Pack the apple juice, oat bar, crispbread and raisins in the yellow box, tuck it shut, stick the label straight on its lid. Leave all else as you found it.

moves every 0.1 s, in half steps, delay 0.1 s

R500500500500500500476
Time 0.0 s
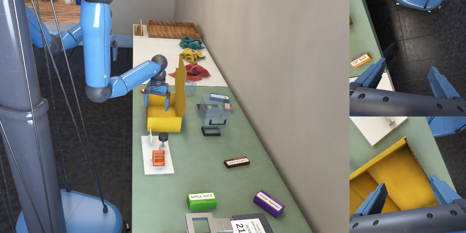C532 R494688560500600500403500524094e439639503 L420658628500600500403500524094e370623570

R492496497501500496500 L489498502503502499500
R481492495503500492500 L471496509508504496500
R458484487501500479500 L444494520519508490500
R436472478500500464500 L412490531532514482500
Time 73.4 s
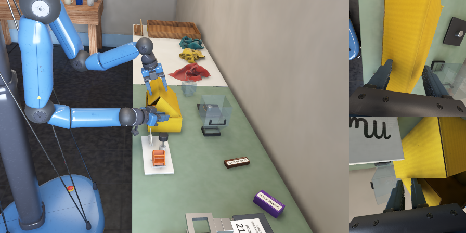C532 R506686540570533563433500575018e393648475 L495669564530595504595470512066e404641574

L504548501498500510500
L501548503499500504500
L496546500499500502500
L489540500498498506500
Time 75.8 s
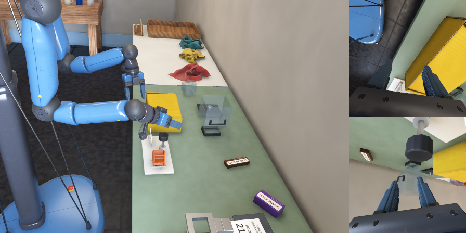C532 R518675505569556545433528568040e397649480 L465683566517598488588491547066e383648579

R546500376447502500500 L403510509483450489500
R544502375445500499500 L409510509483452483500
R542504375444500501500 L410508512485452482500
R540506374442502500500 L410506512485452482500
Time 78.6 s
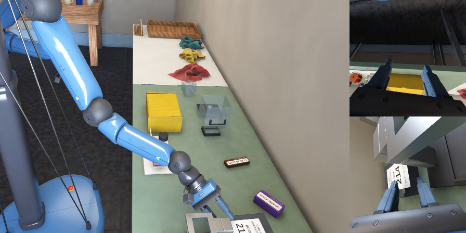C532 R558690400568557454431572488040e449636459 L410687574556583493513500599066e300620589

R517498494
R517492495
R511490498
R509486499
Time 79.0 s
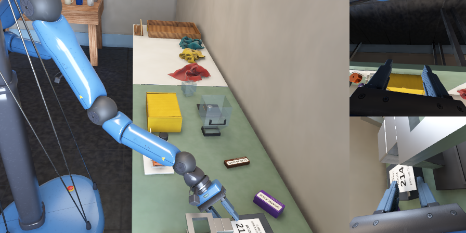C532 R562689399568557454431572488040e452633458 L410687574556583493513500599066e300620590

R504486501
R504488501
L500500500
hold
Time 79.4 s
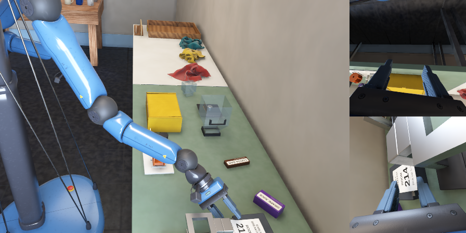C532 R562687399568557454431572488040e452633458 L409687574556583493513500599066e300620590

hold
R502500501500498500460
hold
hold
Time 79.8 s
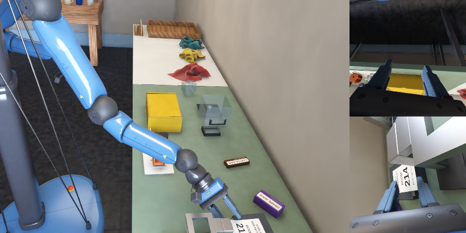C532 R562687399568557454431571488040e452633458 L409687574556583493513500599066e300620590

hold
R502500501
hold
hold
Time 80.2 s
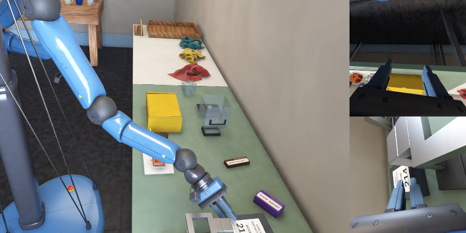C532 R561686398568557454431572488007e452633458 L409687574556582492513500599066e300620590

hold
hold
hold
R508488501
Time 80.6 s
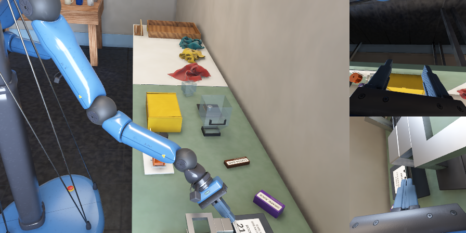C532 R561686398568557454431572488000e452634458 L409687574556582492513500599066e300620590

R508468501
R508440503
R500430504
R490438526499500497500
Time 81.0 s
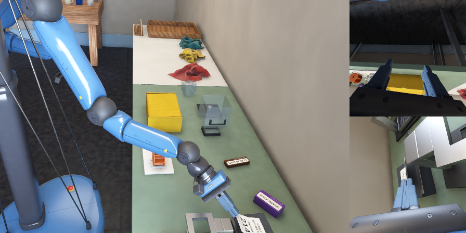C532 R563677399568557454431571488000e451634459 L410687574556583493513500599066e300620590

R479460552
R470472581501500498500
R464478604501502496500
R460482615
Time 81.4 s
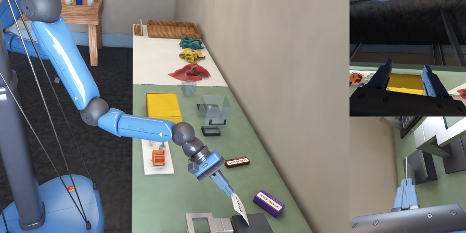C532 R558668413569556454432573488000e444639465 L409687574556583493513500599066e300620590

R460484615500502496500
R457486616
R457490616501502496500
R460492615501502496500
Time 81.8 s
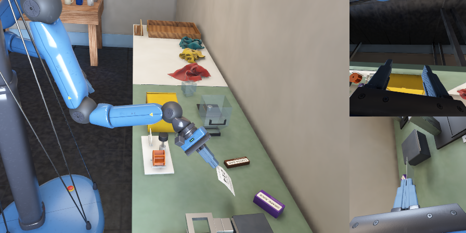C532 R549665439569555453434574489000e431646476 L410687574556583493513500599066e300620590

R460494615500502496500
R459494617500502496500
R458496619501502496500
R457496616501500496500
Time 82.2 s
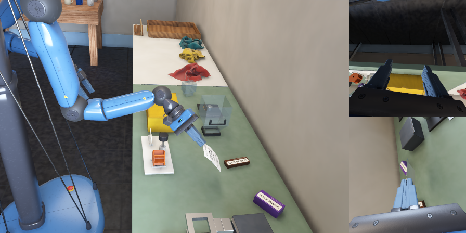C532 R539663465570552452436577490000e421648481 L410687574556583493513500599066e300620590

R457498616501500496500
R457500616501502496500
R459500617501502496500
R458502619501500496500
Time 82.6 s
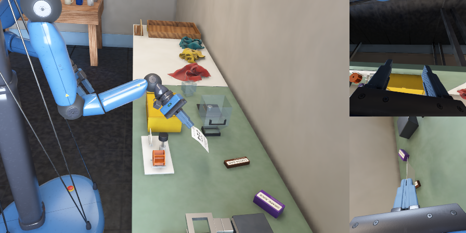C532 R529663494572550452439579492000e417648486 L409687574556583493513500599066e300620590

R458502619
R456504618501500498500
R456504618
R456504618501500498500
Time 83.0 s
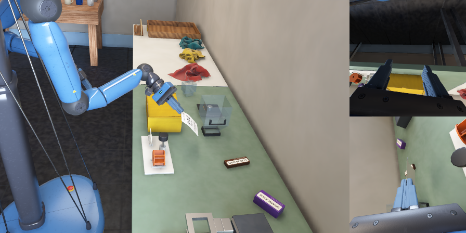C532 R519663520572549452441580492000e420647494 L410687574556583493513500599066e300620590

R456504618
R456506618501500498500
R456504618
R456504618500500500500
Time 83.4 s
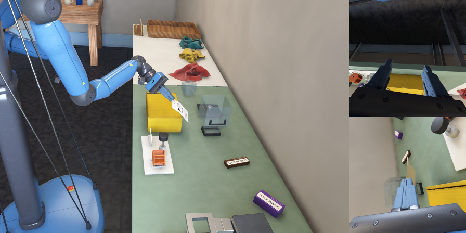C532 R511664543573548451442581493000e423644504 L410687574556583493513500599066e300620590

R457504616
R457504610501500498500
R461504601
R470504574
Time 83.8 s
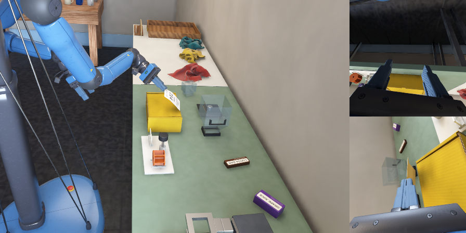C532 R502665568574546451443582492000e425636522 L410687574556583493513500599066e300620590

R483502547
R492500523502500501500
hold
hold
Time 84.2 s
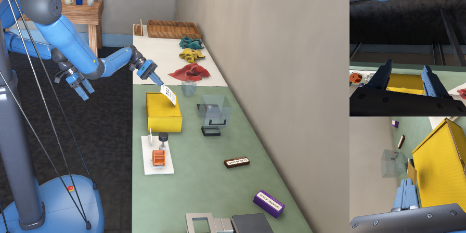C532 R498665578574547451443582493000e426630532 L409687574556583493513500599066e300620590

hold
hold
hold
R498502499496498499500
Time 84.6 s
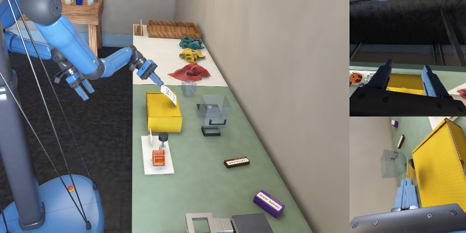C532 R498665577574547451443582493000e426630532 L410687574556583493513500599066e300620590

R496506499492494499500
R492510497488490498500
R488510498484490496500
R490508498486492497500
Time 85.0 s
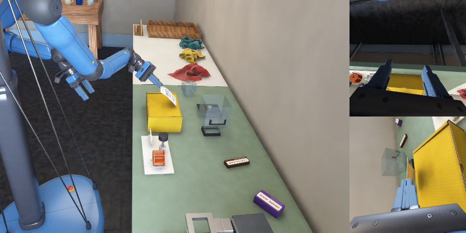C532 R497667577577541452445582482000e424631531 L410687574556583493513500599066e300620590

R494506500490494498500
hold
hold
R500500500
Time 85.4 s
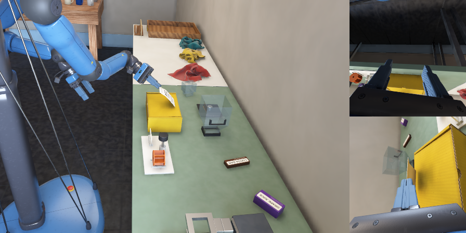C532 R496668577579539452446581477000e424631531 L409687574556583493513500599066e300620590

hold
R500502500500498500500
R498508499
R496516499500500500500
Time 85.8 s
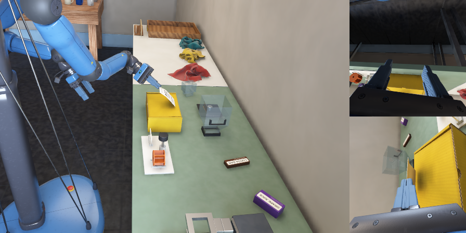C532 R496669577579539453446581477000e423631531 L410687574556583493513500599066e300620590

R492520499
R488520498
R484522496
R484522498
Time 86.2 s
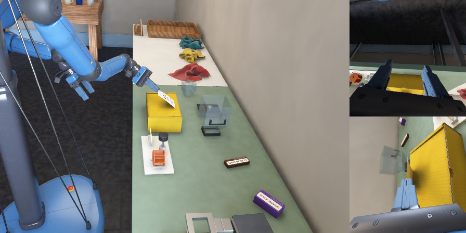C532 R494673577579539452446581477000e423631531 L410687574556583493513500599066e300620590

R485522499
R488524498
R490524498
R492524499
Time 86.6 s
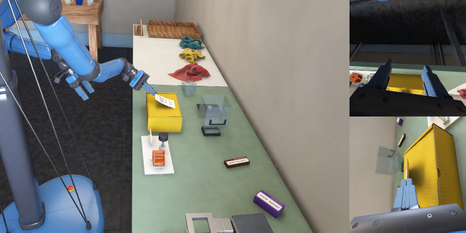C532 R491679576579539452447581477000e422631532 L409687574556583493513500599066e300620590

R494522500
R496518500
R498510499
hold
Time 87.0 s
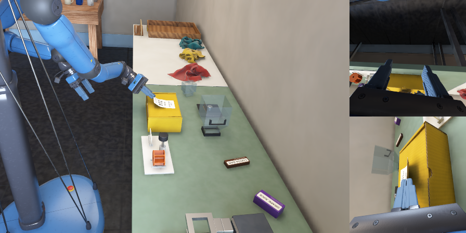C532 R490683576579539452446581477000e422630533 L410687574556583493513500599066e300620590

hold
hold
R500500500500500500513
hold
hold
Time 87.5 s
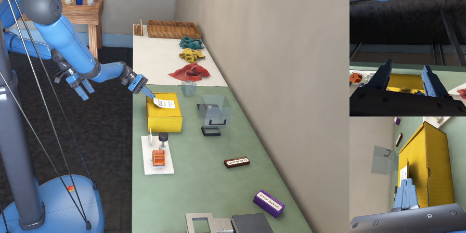C532 R490683576579539452446581477000e422630534 L409687574556583493513500599066e300620590

hold
hold
hold
hold
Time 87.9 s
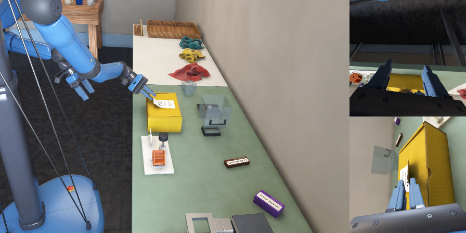C532 R490683576579539452446581477013e422630534 L410687574556583493513500599066e300620590

hold
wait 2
R494498500
R480494497
R470492495502500501500
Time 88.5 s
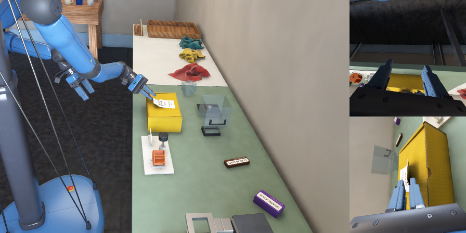C532 R489683576579539452446581477013e421631532 L410687574556583493513500599066e300620590

R468490495503498503500
R477492492508492507500
R495496490517486513500
R509498488524484517500
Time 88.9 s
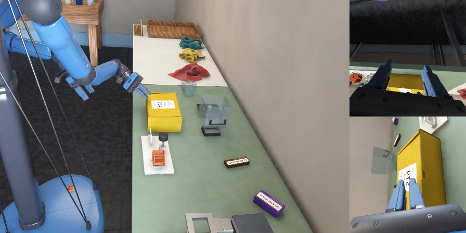C532 R483681575579543456445580478013e417636526 L409687574556583492513500599066e300620590

R512496490527482519500
R512496492527480519500
R512496492525480518500
R512496492525480518500
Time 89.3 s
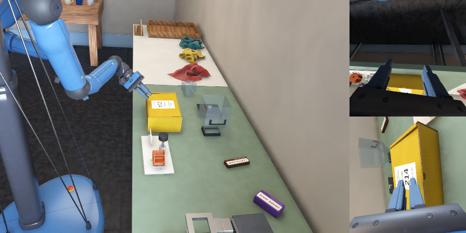C532 R485681573577560478436576485013e415643510 L410687574556583492513500599066e300620590

R512496492527482519500
R517502494524484515500
R529510498519486511500
R534518500512490509500
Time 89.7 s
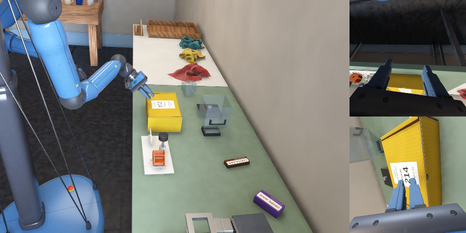C532 R488680571569572501428569490013e414647498 L409687574556583492513500599066e300620590

R535522502505496504500
R526524505
R510528502
R501522498
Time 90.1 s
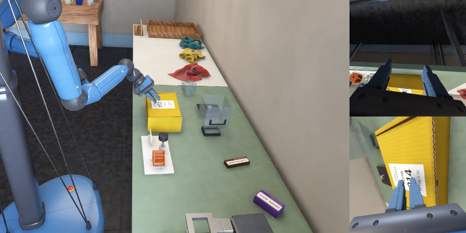C532 R495685572566575508426567491013e416647498 L410687574556583493513500599066e300620590

hold
R498500499
R498490499
R518486502
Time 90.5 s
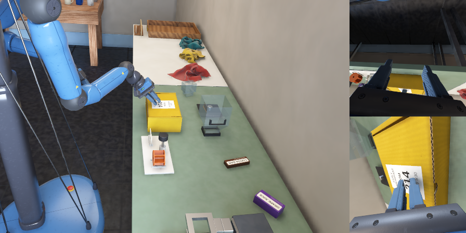C532 R495687572567574509426567491013e416647498 L409687574556583493513500599066e300620590

R555490507
R559502507
R531514503
R506516500
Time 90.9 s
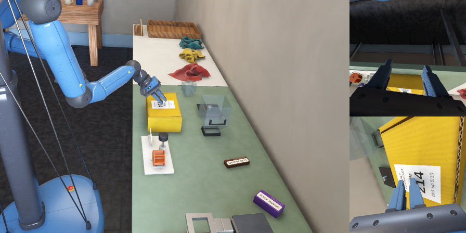C532 R504686573566574508426567491013e420645502 L409687574556583493513500599066e300620590

hold
R498502499
R498490499
R518486502
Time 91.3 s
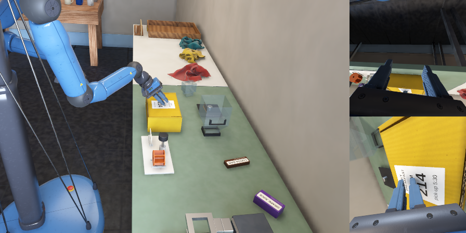C532 R505687573567574508427567491013e421645502 L409687574556583493513500599066e300620590

R554490509
R557502508
R528514504
R506516500
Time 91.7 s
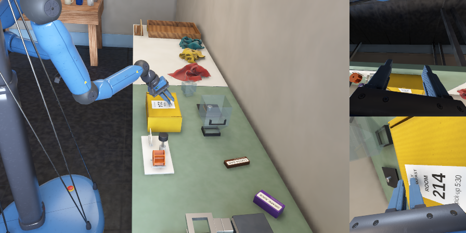C532 R514686574566574508426567491013e426643506 L410687574556583493513500599066e300620590

R498508499
hold
hold
hold
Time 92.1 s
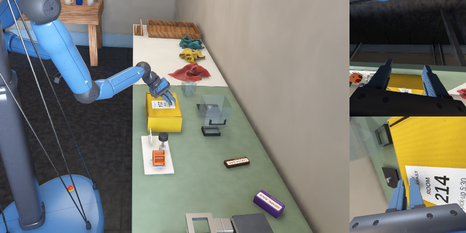C532 R514687574567574508427567491012e426643506 L409687574556583493513500599066e300620590

R496492499499500502533
R494472498
R482436498
R463412495
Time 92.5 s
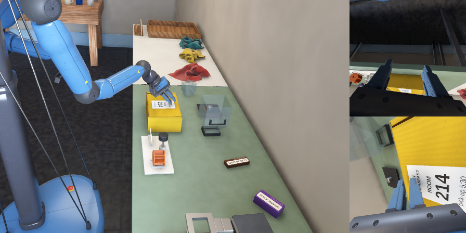C532 R514684574566574508426567491018e426643506 L410687574556583493513500599066e300620590

R437412492
R415422488
R409428486
R415436488
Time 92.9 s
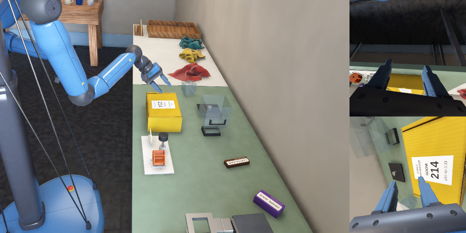C532 R501665572566574509426567491045e420645503 L410687574556583492513500599066e300620590

R437454492
R462472494
R482488498
hold
